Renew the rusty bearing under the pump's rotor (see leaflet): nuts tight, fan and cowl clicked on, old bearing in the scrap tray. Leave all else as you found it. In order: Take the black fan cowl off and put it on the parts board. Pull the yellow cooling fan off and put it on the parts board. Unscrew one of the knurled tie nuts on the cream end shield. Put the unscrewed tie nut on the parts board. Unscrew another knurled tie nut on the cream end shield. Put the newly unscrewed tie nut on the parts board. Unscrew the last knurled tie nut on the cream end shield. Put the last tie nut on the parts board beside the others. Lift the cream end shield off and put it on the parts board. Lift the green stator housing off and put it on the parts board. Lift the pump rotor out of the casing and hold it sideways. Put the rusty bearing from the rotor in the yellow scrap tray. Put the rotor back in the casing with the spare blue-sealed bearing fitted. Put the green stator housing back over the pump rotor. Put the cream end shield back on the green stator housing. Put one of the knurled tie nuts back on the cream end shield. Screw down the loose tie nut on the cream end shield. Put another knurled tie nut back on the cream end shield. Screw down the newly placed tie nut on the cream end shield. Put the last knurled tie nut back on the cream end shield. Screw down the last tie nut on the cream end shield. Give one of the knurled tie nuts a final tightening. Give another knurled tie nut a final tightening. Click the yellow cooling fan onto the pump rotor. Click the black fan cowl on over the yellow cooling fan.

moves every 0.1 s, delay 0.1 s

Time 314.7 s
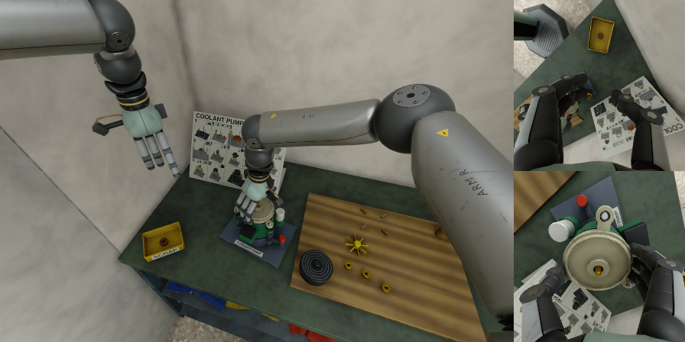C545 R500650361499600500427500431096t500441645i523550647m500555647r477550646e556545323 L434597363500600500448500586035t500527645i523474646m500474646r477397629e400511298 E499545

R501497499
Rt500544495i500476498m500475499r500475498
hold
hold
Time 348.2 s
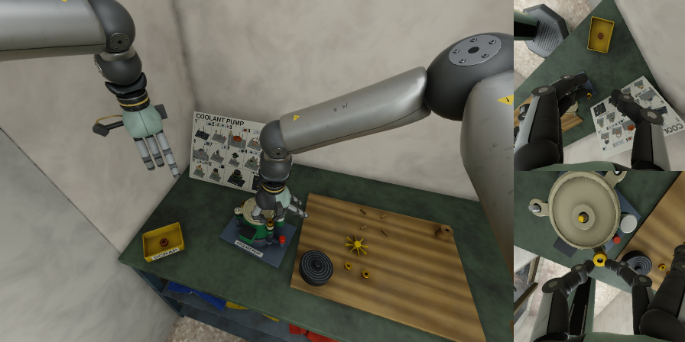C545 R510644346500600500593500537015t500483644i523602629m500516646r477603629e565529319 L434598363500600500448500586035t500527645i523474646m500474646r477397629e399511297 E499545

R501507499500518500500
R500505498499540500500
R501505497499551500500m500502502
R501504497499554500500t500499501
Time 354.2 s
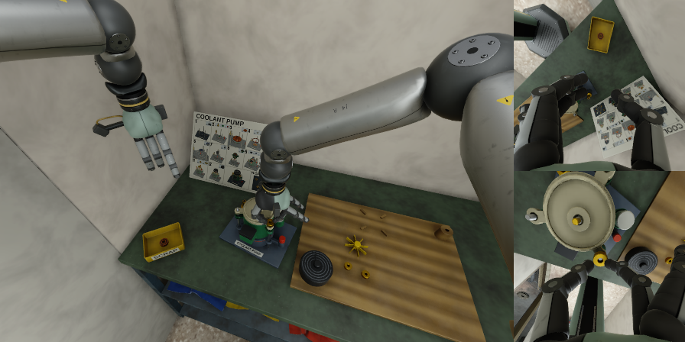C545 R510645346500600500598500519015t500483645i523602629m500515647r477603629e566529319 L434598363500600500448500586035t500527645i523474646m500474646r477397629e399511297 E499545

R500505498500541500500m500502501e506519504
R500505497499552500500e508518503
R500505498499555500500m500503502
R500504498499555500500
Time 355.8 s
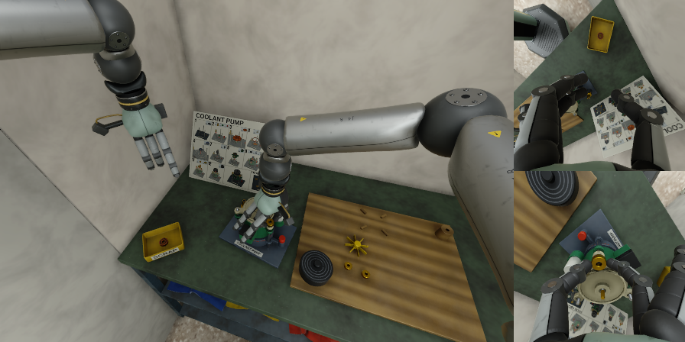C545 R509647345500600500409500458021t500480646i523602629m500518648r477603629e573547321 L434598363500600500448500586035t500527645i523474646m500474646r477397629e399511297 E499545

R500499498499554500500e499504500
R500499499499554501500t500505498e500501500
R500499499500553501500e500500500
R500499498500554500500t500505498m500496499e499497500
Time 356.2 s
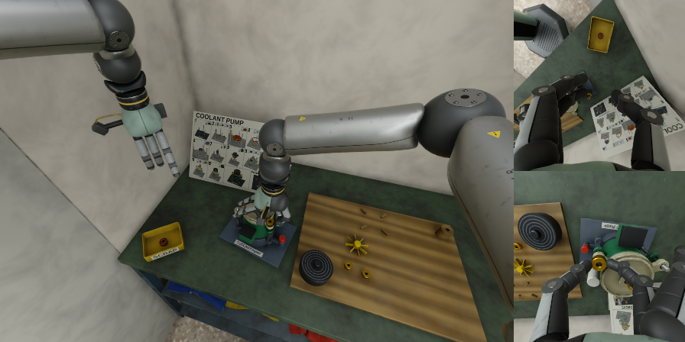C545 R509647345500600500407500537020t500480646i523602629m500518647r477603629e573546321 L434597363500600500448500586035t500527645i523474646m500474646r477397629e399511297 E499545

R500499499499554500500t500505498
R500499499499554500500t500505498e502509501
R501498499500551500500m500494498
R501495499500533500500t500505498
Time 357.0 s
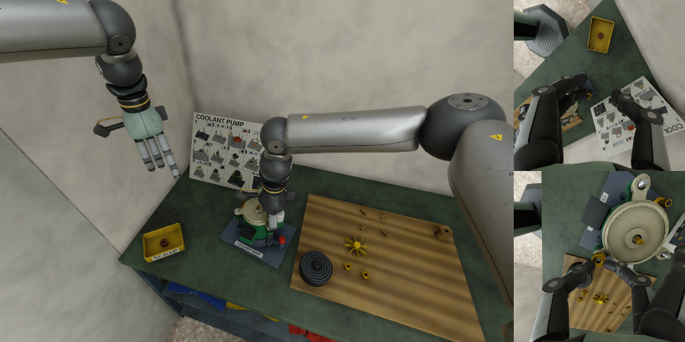C545 R509645346500600500492500600010t500485644i523602629m500513645r477603629e574548321 L434598363500600500448500586035t500527645i523474646m500474646r477397629e399512297 E499545

Rt500497501m500503501
R501500499500498500500t500497501m500503501
R500500499501480500500
R500499499501459500500
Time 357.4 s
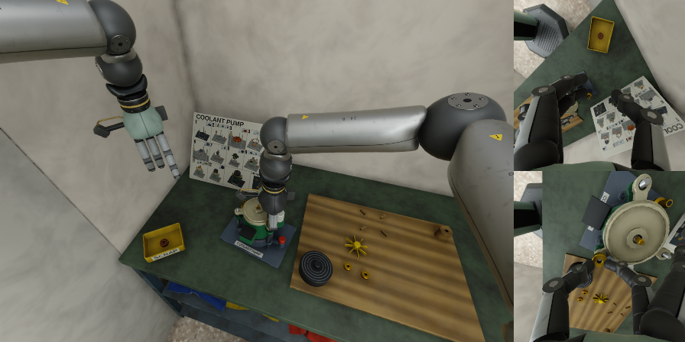C545 R509645346500600500491500600013t500484644i523602629m500515646r477603629e574548321 L434598363500600500448500586035t500527645i523474646m500474646r477397629e399512297 E499545

R500499498501449500500e492489500
R500499498500446500500
R500499499500447500500e493485499
R500499499501447500500
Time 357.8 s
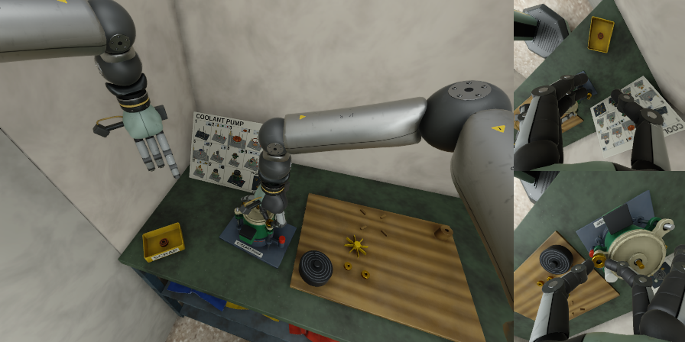C545 R509645345500600500429500571015t500483645i523602629m500516646r477603629e572543321 L434598363500600500448500586035t500527645i523474646m500474646r477397629e399511297 E499545

R500500498501447500500
R500499498500446500500e493487499
R501499498500447500500
R501499498500447500500
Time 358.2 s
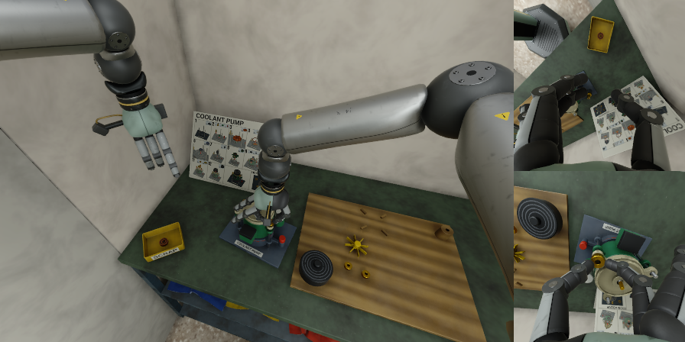C545 R509644345500600500400500499015t500483645i523602629m500516646r477603629e569536321 L434597363500600500448500586035t500527645i523474646m500474646r477397629e399511297 E499545

R501500498500447500500e491487498
R501499499501446501500
R501499498501446501500
R501499498501447500500e495495499
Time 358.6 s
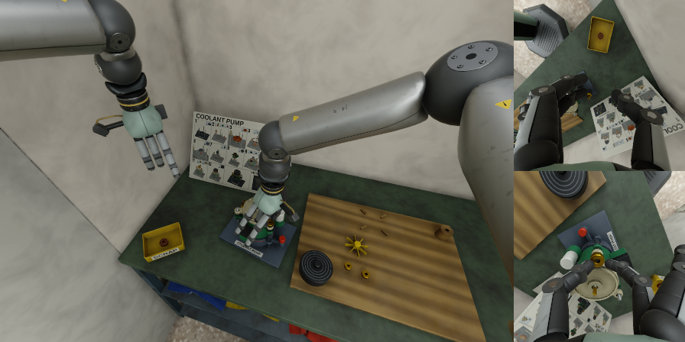C545 R509644345500600500432500427015t500483645i523602629m500516646r477603629e566530320 L434598363500600500448500586035t500527645i523474646m500474646r477397629e399511297 E499545

R501499499501447500500e499503501
R501500500500447500500e500503501
R502500500500447500500e500503501
R501499499501447500500
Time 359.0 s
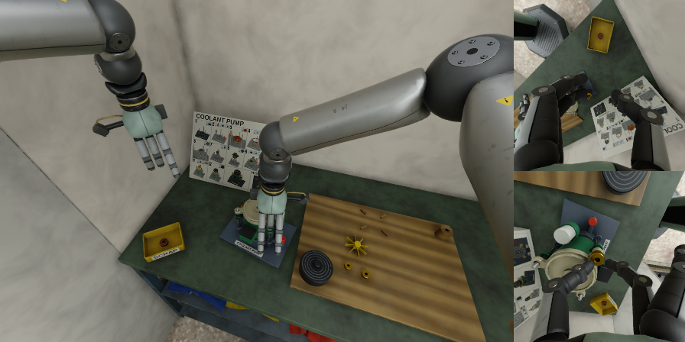C545 R509645345500600500505500400015t500483645i523602629m500516646r477603629e565529319 L434598363500600500448500586035t500527645i523474646m500474646r477397629e399511297 E499545

R501499498501447500500e499500500
R501499498501447500500e501504501
R501499499500447500500e500503501
R502500500500449500500e501504501
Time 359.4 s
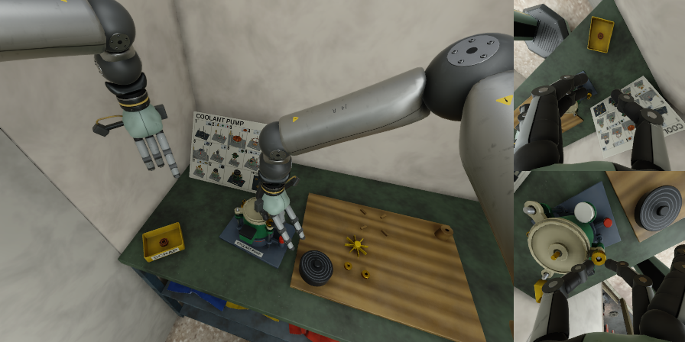C545 R509645345500600500575500434015t500483645i523602629m500516646r477603629e565529319 L434598363500600500448500586035t500527645i523474646m500474646r477397629e399511297 E499545

R502504500500468500500
R501508499500490501500
R500506498500518500500
R501503498500541500500
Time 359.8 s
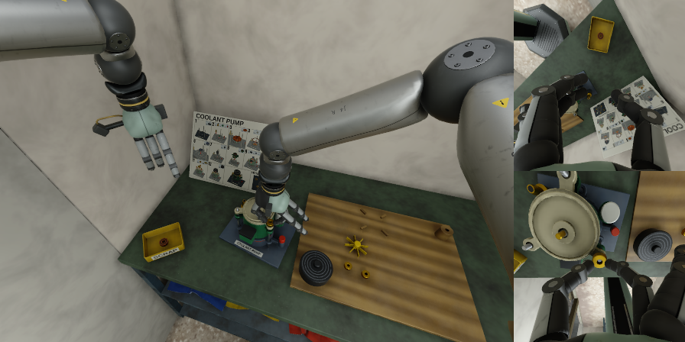C545 R510646346500600500597500477016t500483645i523602629m500516646r477603629e565530320 L434597363500600500448500586035t500527645i523474646m500474646r477397629e399511297 E499545

R501503498500552500500
R501502499500554500500
R501502499499555500500
R502502499499555500500
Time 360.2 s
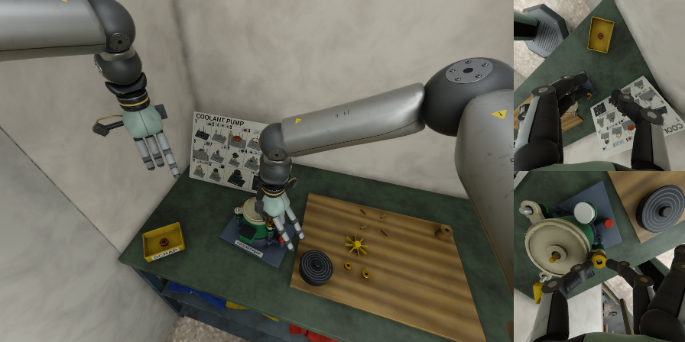C545 R509647346500600500561500421018t500482645i523602629m500517646r477603629e569537321 L434597363500600500448500586035t500527645i523474646m500474646r477397629e399511297 E499545

R502501498499554499500m500498500e502515502
R502501498499555499500m500497500e501508501
R501502498500554500500
R502501497500554500500t500502500
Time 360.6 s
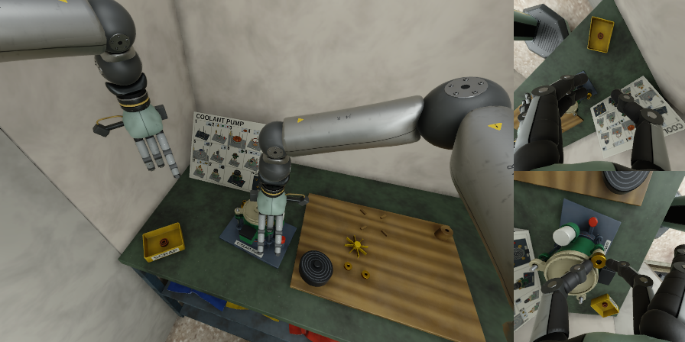C545 R509647346500600500485500401018t500481645i523602629m500517647r477603629e571542321 L434598363500600500448500586035t500527645i523474646m500474646r477397629e399511297 E499545

R502501497499555500500m500497500
R502502498499554500500e500508501
R501502498499555500500t500504500e498501501
R501501497499554500500t500504499e497499500
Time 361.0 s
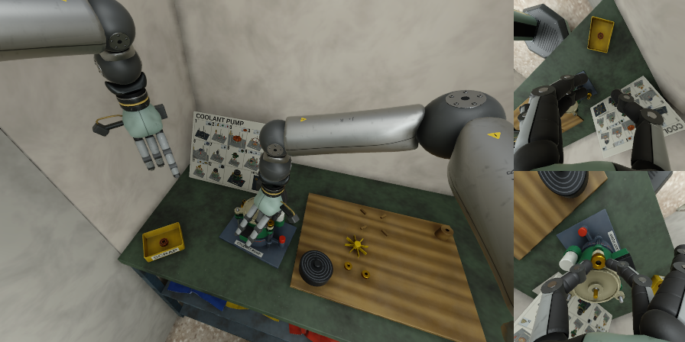C545 R509647346500600501419500442019t500480645i523602629m500517647r477603629e573547321 L434598363500600500448500586035t500527645i523474646m500474646r477397629e399511297 E499545

R501501497499555500500m500497499e498502500
R500501497499555500500e500506501
R500501498499554500500t500504499e498502501
R500502498499554500500t500505498m500496498
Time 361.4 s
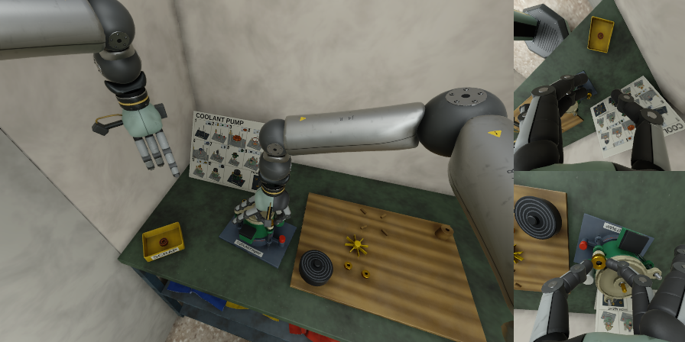C545 R509647346500600501402500519019t500481646i523602629m500517647r477603629e573547321 L434598363500600500448500586035t500527645i523474646m500474646r477397629e399511297 E499545

R500501497500554500500e498501500
R500501498500554500500e500500501
R500500498500555500500m500495498
R500500498499552501500m500494498e503512499
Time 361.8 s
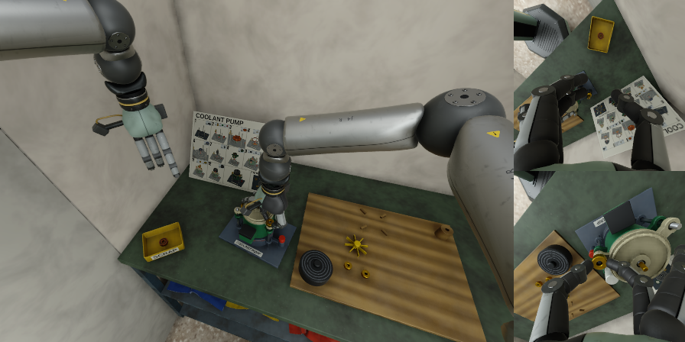C545 R509647346501600500445500583018t500482645i523602629m500518647r477603629e572547322 L434598363500600500448500586035t500527645i523474646m500474646r477397629e399511297 E499545

R500496499500534501500t500505499
R500491499m500493498
R500492499500503500500
Rt500499500m500500501
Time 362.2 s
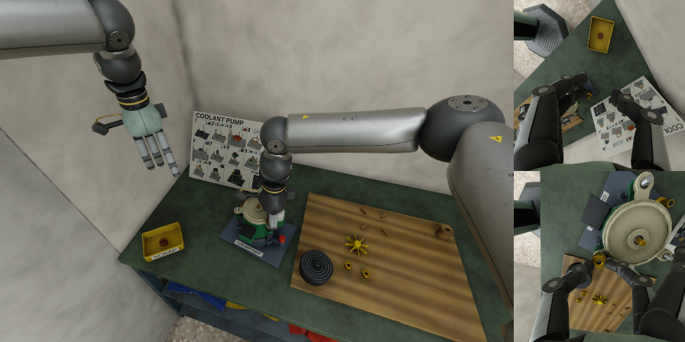C545 R509645346500600500492500600012t500484644i523602629m500514646r477603629e574548321 L434597363500600500448500586035t500527645i523474646m500474646r477397629e399511297 E499545

Rm500503501
Rt500497501
R501499499500498500500m500503501
R500499498500481500500
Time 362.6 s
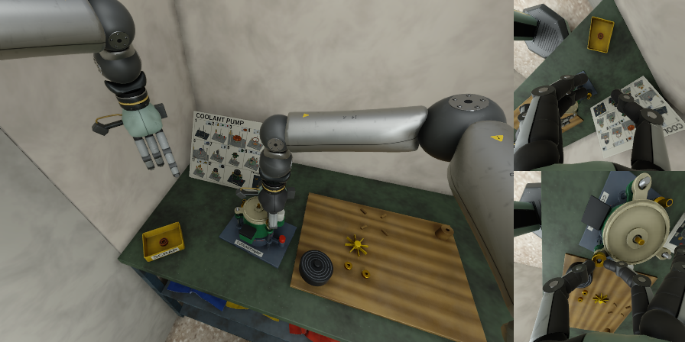C545 R509644346500600500492500600013t500484644i523602629m500514646r477603629e574548321 L434597363500600500448500586035t500527645i523474646m500474646r477397629e399511297 E499545

R500499498501462500500t500499500
R500499498501453500500e495487500
R500499498500451500500
R500499499500451500500
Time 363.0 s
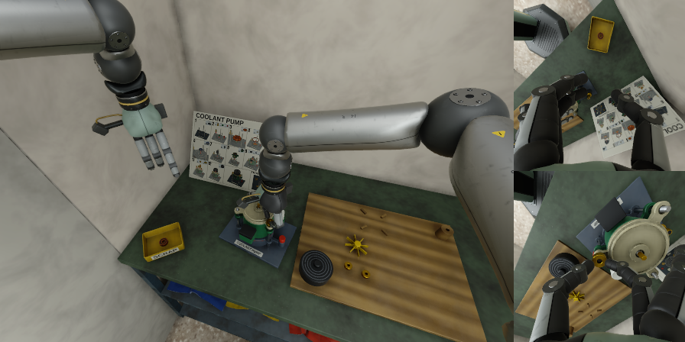C545 R509644345500600500448500585015t500483645i523602629m500516647r477603629e573545321 L434597363500600500448500586035t500527645i523474646m500474646r477397629e399511297 E499545

R500500499501451501500
R501499499501451500500e494488500
R501499498500451500500
R500499498500451500500e492485499
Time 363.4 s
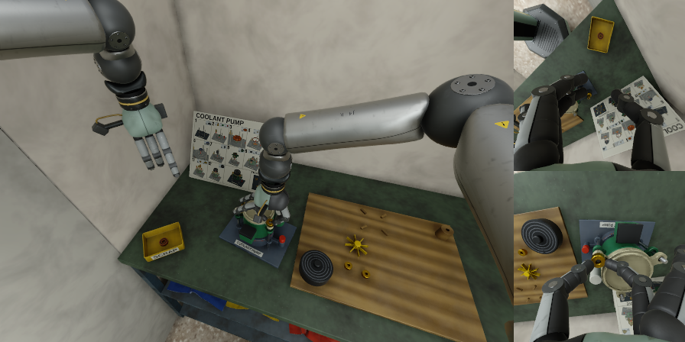C545 R509645345500600500404500528016t500483645i523602629m500516647r477603629e571540321 L434597363500600500448500586035t500527645i523474646m500474646r477397629e399511297 E499545

R500500498500451500500
R500499499501451500500
R500499498501451501500
R501499498500450500500e491487498
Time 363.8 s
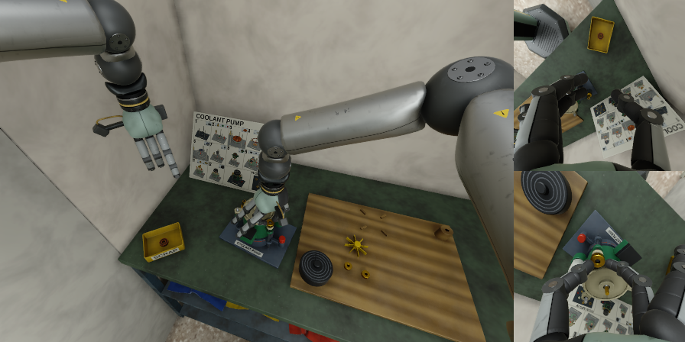C545 R509645345500600500410500456016t500483645i523602629m500516647r477603629e568535320 L434598363500600500448500586035t500527645i523474646m500474646r477397629e399511297 E499545

R501499498500451500500
R501499498501451500500
R501500499501453500500e496498500
R501504499500469500500
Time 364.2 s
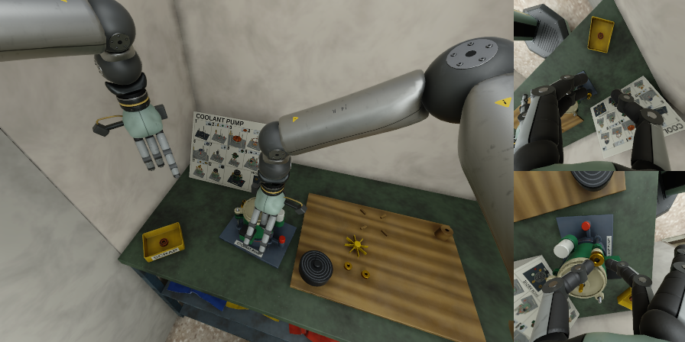C545 R509645345500600500464500407016t500483645i523602629m500516647r477603629e565529319 L434598363500600500448500586035t500527645i523474646m500474646r477397629e399511297 E499545

R501508499500491501500
R501507499500517500500
R502504498499538500500
R502503498499548500500t500498501
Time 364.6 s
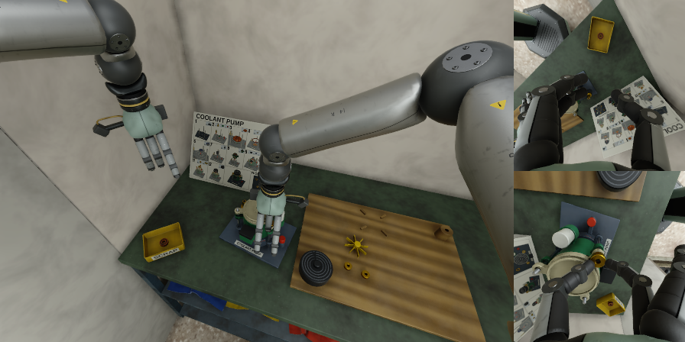C545 R509647346500600501481501402015t500484644i523602629m500516647r477603629e565532320 L434598363500600500448500586035t500527645i523474646m500474646r477397629e399511297 E499545

R503503497499551500500e505518503
R502503497499551500500
R502503497499550500500
R502503497499550500500t500498502e503517502
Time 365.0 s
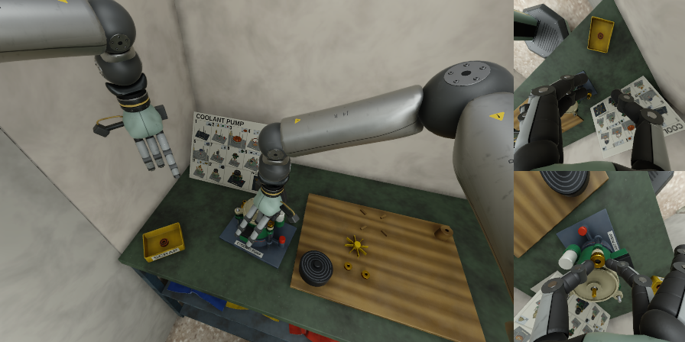C545 R509647346500600501420501440016t500483644i523602629m500516647r477603629e569538321 L434598363500600500448500586035t500527645i523474646m500474646r477397629e399511297 E499545

R502503497499551500500e504512501
R501503497499551500500e502510501
R501503497499550501500
R501503497499551501500
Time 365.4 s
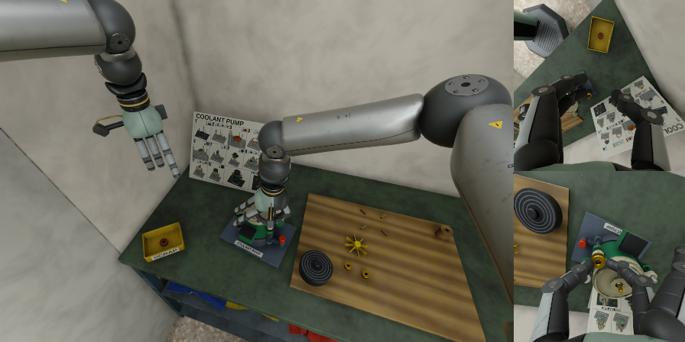C545 R509646346501600501400500509016t500483645i523602629m500517647r477603629e571542321 L434598363500600500448500586035t500527645i523474646m500474646r477397629e399511297 E499545

R501503498499551500500e502516501
R501503498499550500500
R500502498500551500500m500499499e502508501
R501502498500551500500
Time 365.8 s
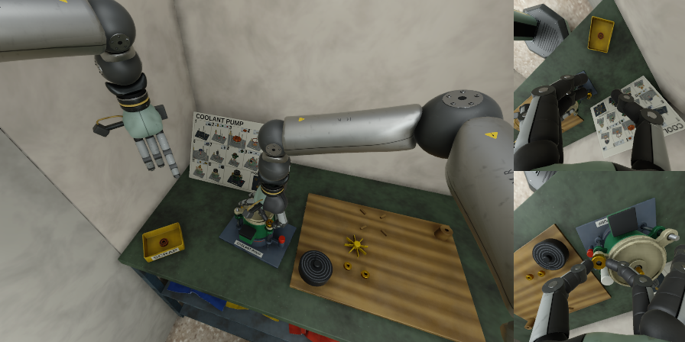C545 R509647346500600500433500574018t500482645i523602629m500517647r477603629e572548322 L434598363500600500448500586035t500527645i523474646m500474646r477397629e399511297 E499545

R501502499500548500500m500498499e503509501
R501498499500532501500
R501492499500513500500m500497500e500493500
R501493499500503500500t500502499e497490500
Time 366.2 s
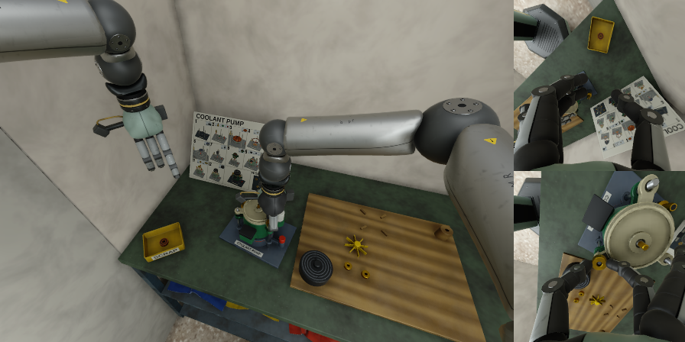C545 R509647346500600500490500599020t500480646i523602629m500518647r477603629e574550322 L434598363500600500448500586035t500527645i523474646m500474646r477397629e399511297 E499545

R501496498m500499500e497496500
hold
hold
R503491498500499500500m500502500
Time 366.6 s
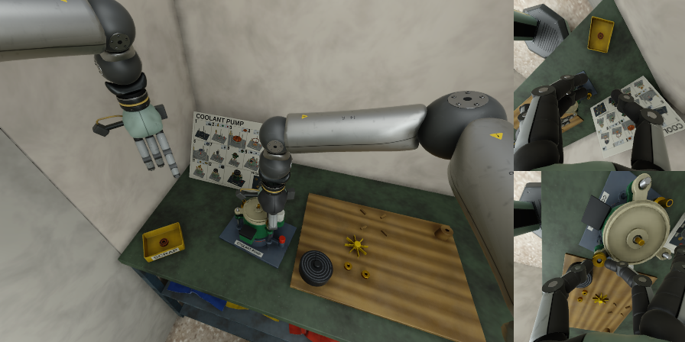C545 R509645346500600500492500600016t500482645i523602629m500515646r477603629e574547321 L434598363500600500448500586035t500527645i523474646m500474646r477397629e399511297 E499545

R507483497500496500500t500496499m500505500
R522485493501489500500t500493499m500507500e520482494
R537494487500482500500t500494500m500506500e531480490
R547503484500475500500e538487487
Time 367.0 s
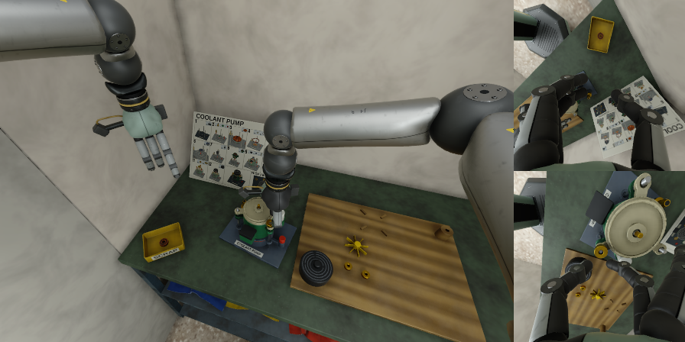C545 R514640344500600501484499599022t500480645i523602629m500519646r477603629e578543320 L434598363500600500448500586035t500527645i523474646m500474646r477397629e400511297 E499545

R550510484500470500500e541496485
R550516484500465500500e539504484
R548518485500461500500e537509483
R546520485500458500500e534507482
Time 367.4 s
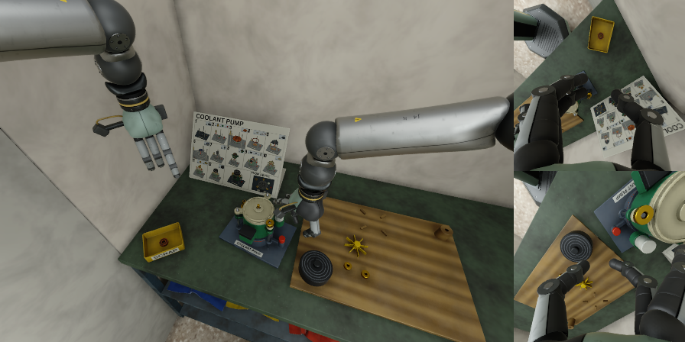C545 R534644338500600500444500583029t500476645i523602629m500523646r477603629e595540314 L434598363500600500448500586035t500527645i523474646m500474646r477397629e399511297 E499545

R545521485500456500500
R544521485501455499500e532511479
R544522485501456499500e534520476
R545525485500457499500e533523474
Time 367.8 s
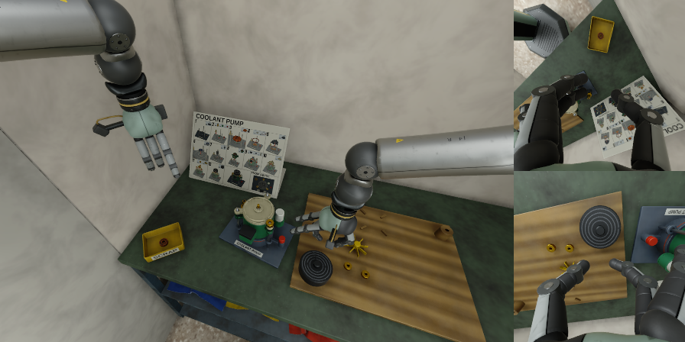C545 R554653332500600500405500532029t500476645i523602629m500523646r477603629e611543304 L434597363500600500448500586035t500527645i523474646m500474646r477397629e399511297 E499545

R545526485500458500500e530523472
R543528486500461500500e527523472 Le503501502
R540529487501466499500e521521474
R536530487501472499500e515514480
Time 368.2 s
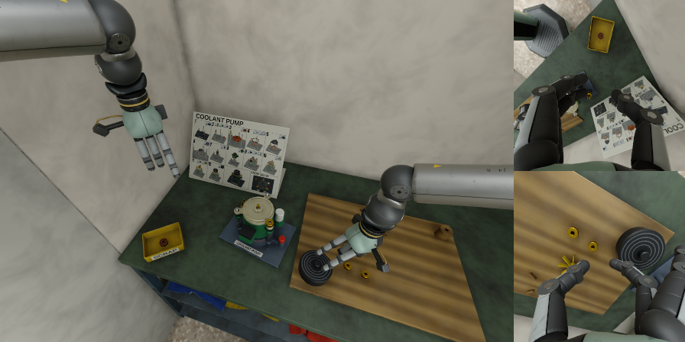C545 R572665326499600500404499471029t500476645i523602629m500523646r477603629e625553292 L433598363500600500448500586035t500527645i523474646m500474646r477397629e399511297 E499545

R530529489500479499500e510514485
R518523494500487500500e506515490
R509518496500492500500e501512497
R503509498e499505501
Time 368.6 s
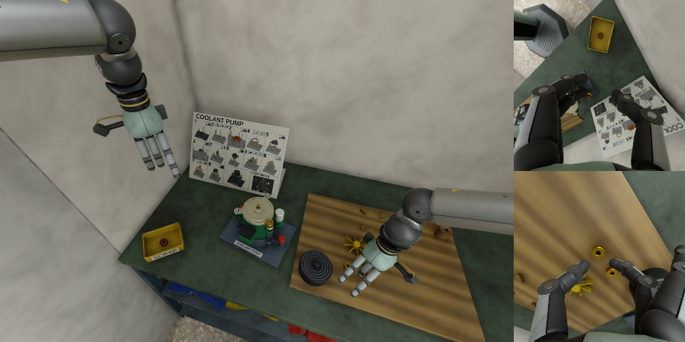C545 R585678322500600500419500442029t500476645i523602629m500523646r477603629e630560284 L433598363500600500448500586035t500527645i523474646m500474646r477397629e399511298 E499545

Re499502501
hold
hold
hold
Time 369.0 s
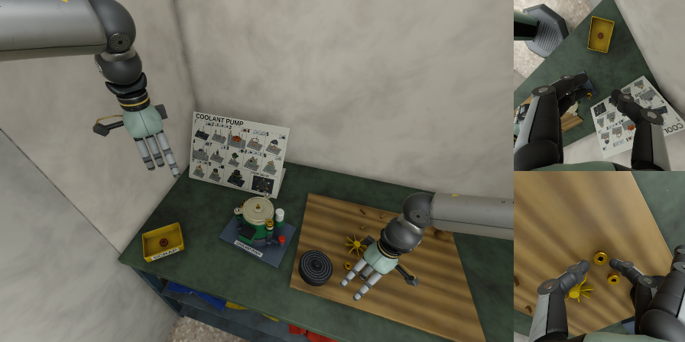C545 R586680322500600500421500439029t500476645i523602629m500523646r477603629e630561284 L433598363500600500448500586035t500527645i523474646m500474646r477397629e399511297 E499545

hold
R499499500
R498498500
hold
hold
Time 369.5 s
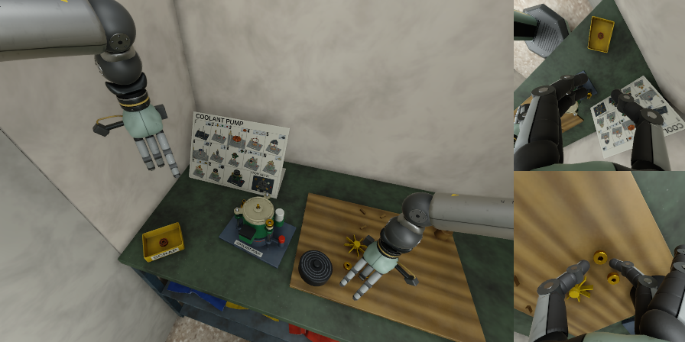C545 R586680322500600500421500439029t500476645i523602629m500523646r477603629e630561284 L433598363500600500448500586035t500527645i523474646m500474646r477397629e399511298 E499545

hold
R499505498
R499511497
R499513497
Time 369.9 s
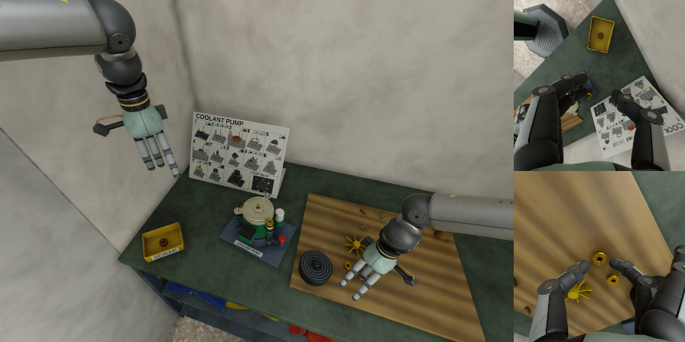C545 R586682322500600500421500439029t500476645i523602629m500523646r477603629e630562284 L433598363500600500448500586035t500527645i523474646m500474646r477397629e399511298 E499545

R499511498
R499506499
hold
hold
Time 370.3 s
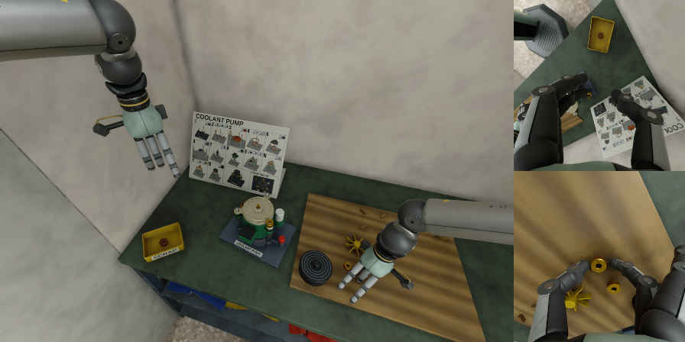C545 R586686322500600500421500439029t500476645i523602629m500523646r477603629e629564285 L433598363500600500448500586035t500527645i523474646m500474646r477397629e399511297 E499545

hold
Rt500504500m500497500
Rt500505500m500495500
Rt500505500
Rt500504500m500495500
Rt500504499i500499501m500496499r500499500
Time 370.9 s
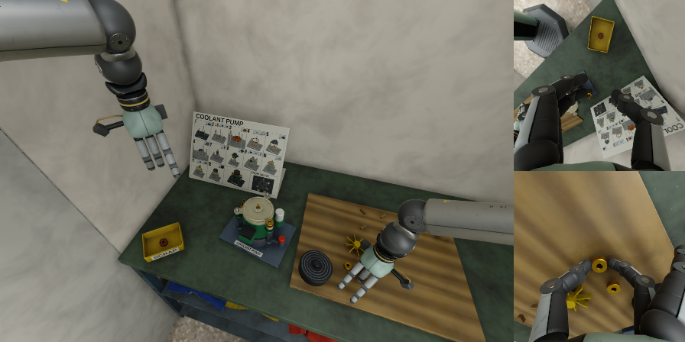C545 R586686322500600500421500439022t500480645i523602629m500519647r477603629e629564285 L433598363500600500448500586035t500527645i523474646m500474646r477397629e399511297 E499545

Rt500507498i500496503m500491497r500497503
Rt500510496i500494505m500486494r500494505
Ri500494505r500493506
Rt500510497i500494505m500485495r500493506
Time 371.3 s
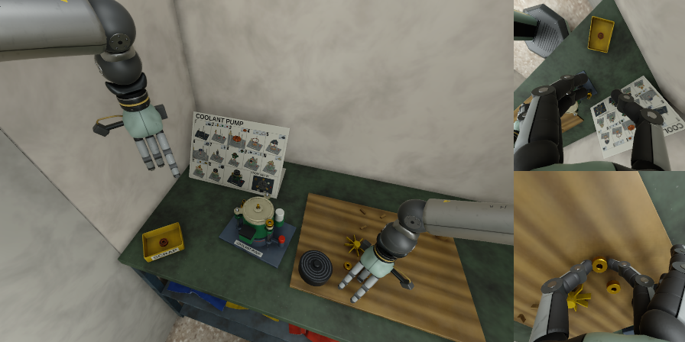C545 R586686322500600500421500439018t500482645i523598632m500518646r477598633e629564285 L433598363500600500448500586035t500527645i523474646m500474646r477397629e399511298 E499545

Ri500494505r500494505
Ri500493505r500495504
Ri500493504
R500496499i500493504r500498502
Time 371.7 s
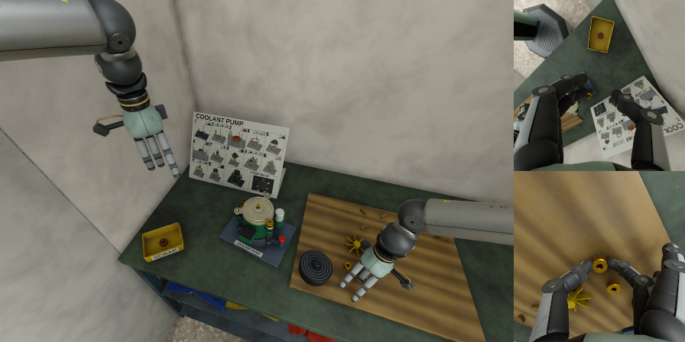C545 R586686322500600500421500439018t500482645i523591638m500518646r477591639e629564285 L433598363500600500448500586035t500527645i523474646m500474646r477397629e399511298 E499545

R499490499i500493504
R495482501500499499500i500493504
R487475504500497499500i500493504r500499501
R477469508500494500500i500494503r500497502
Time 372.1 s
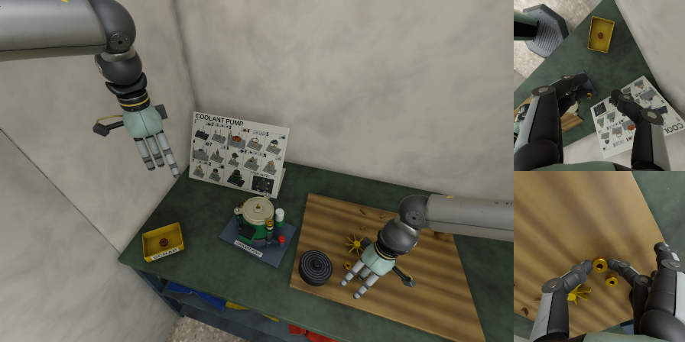C545 R584681322500600500421500438018t500482645i523583643m500518646r477589640e629563285 L433597363500600500448500586035t500527645i523474646m500474646r477397629e399511298 E499545

R467466511500491500500e487486520
R461466514500489500500i500497501r500499500e480485527
R458469515500488500500e475486530
R456471515500487500500r500499500
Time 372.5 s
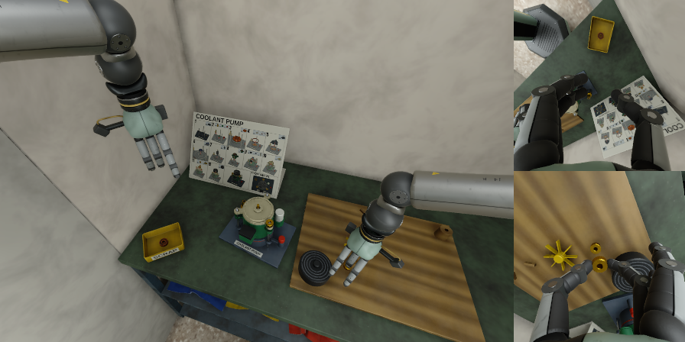C545 R570667328500600500431500428018t500482645i523578645m500518646r477586642e624557292 L433598363500600500448500586035t500527645i523474646m500474646r477397629e399511298 E499545

R456472514500485500500r500497502
R456473515500484501500r500495503
R455474516500483501500
R455475515500482500500r500499500
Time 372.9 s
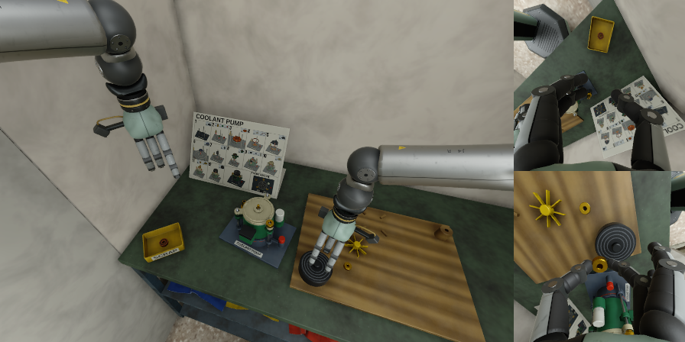C545 R551655334500600500449500414018t500482645i523577645m500518646r477583643e613552304 L434598363500600500448500586035t500527645i523474646m500474646r477397629e399511297 E499545

R454476515500481500500e458484525
R454477516500481500500r500499500
R454479516500482500500r500497501
R453480516500482501500e455483516
